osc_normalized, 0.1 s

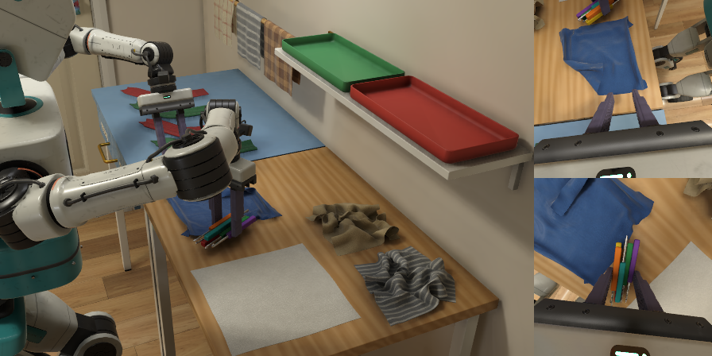R 438 -115 818, 0 0 -100, 49 -87 0, 44. L 407 163 850, 0 -44 -90, -100 0 0, 40. Base. Camera 96 -1138 1554, 34 80 -50, 92 -39 0

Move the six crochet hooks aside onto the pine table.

[0.005, -0.017, -0.001, 0.000, 0.001, -0.075, 0.40, 0.000, 0.000, 0.000, 0.000, 0.000, 0.000, 0.38, 0.000, 0.000, 0.000]
